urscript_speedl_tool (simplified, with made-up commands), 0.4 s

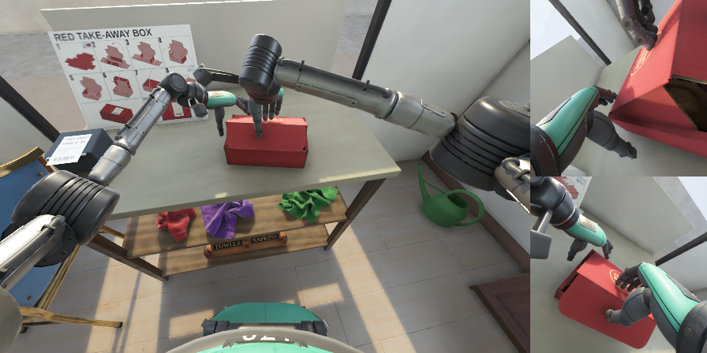R -13 325 430, 1 100 4, 7 -4 100, 53, tips 15 11 124, 21 79 126, 4 79 125, -12 79 121, -28 82 110. L -99 410 548, 22 97 15, -78 26 -57, 96, tips 15 12 123, 21 -106 124, 4 -107 125, -13 -107 122, -28 -105 102. Base. Head 0 45. Camera 1287, 0 79 61, 100 0 0

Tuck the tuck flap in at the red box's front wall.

right: speedl(in_tool([0.000, 0.036, 0.016, -0.38, 0.01, 0.00]), a=5)
right: rq_move(172)
right: set_thumb([0.002, 0.012, 0.000])
right: set_index([0.000, -0.012, -0.002])
right: set_middle([0.000, -0.011, -0.002])
right: set_ring([0.000, -0.020, 0.000])
right: set_little([0.000, -0.022, -0.001])
left: speedl(in_tool([0.002, 0.001, -0.001, 0.00, 0.00, 0.00]), a=5)
left: rq_move(0)
left: set_thumb([0.000, 0.000, 0.000])
left: set_index([0.000, 0.000, 0.000])
left: set_middle([0.000, 0.000, 0.000])
left: set_ring([0.000, 0.000, 0.000])
left: set_little([0.000, 0.000, 0.000])
set_base([0.000, 0.000, 0.000])
set_head([0.00, 0.00])
